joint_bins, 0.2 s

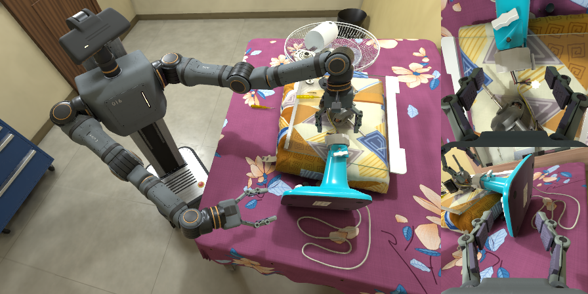R joints 67 -20 27 67 -58 119, 713 205 144, 27 95 -18, 91 -31 -28, 70. L joints 85 36 31 19 -101 99, 648 547 178, 36 -8 -93, -74 -63 -24, 95. Torso joints 563. Camera 911 27 828, -55 21 -81, 52 85 -13

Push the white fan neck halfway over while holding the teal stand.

128 128 128 128 128 128 168 122 131 132 138 130 142 229 128
